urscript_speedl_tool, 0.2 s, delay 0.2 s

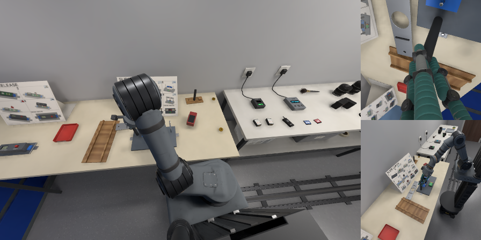R -306 628 422, -42 87 27, 71 50 -49, 22. Base. Head -13 54. Camera 760, 0 80 59, 100 0 0

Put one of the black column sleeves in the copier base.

speedl(in_tool([0.019, 0.003, 0.000, 0.00, 0.02, 0.01]), a=5)
rq_move(225)
set_base([0.000, 0.000, 0.00])
set_head([0.00, 0.00])
